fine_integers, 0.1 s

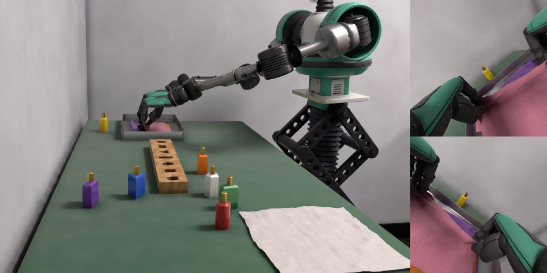R 679 -199 41, 37 5 -93, 93 5 37, 0, tips 15 33 124, 21 48 125, 3 47 125, -13 47 122, -28 49 109. L 696 -11 52, 39 -9 -92, -90 17 -40, 0, tips 17 -36 124, 22 -48 125, 6 -46 123, -13 -47 122, -28 -49 109. Base. Camera 777 1437 370, -21 -95 -24, -98 20 5
67921,-19936,4117,19689,20858,4271,0,1526,3299,12374,2131,4773,12483,265,4692,12504,-1264,4734,12187,-2799,4931,10931,69581,-1085,5172,-18202,22038,-4745,0,1682,-3564,12386,2184,-4828,12503,588,-4609,12307,-1273,-4697,12163,-2798,-4923,10944,0,0,0

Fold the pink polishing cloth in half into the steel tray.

67944,-19960,4152,20034,20335,4209,0,2017,7005,10564,1798,2626,11390,496,3724,11947,-1264,4729,12188,-2790,4928,10931,70386,-1168,5240,-17633,22348,-4987,0,2031,-7189,10423,1788,-2637,11356,522,-4013,12015,-1273,-4691,12164,-2801,-4951,10939,-2,-10,-1
